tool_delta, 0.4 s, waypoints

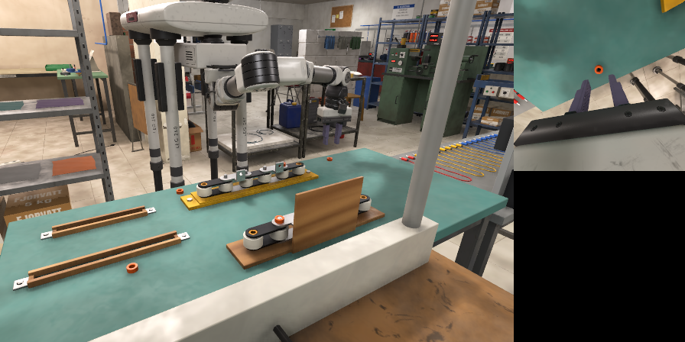R 273 324 1082, 0 100 1, -96 0 -27, 34. Base. Camera 399, 1 38 92, 100 -2 0

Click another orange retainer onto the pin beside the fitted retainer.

R501499560499500500500 B500500500
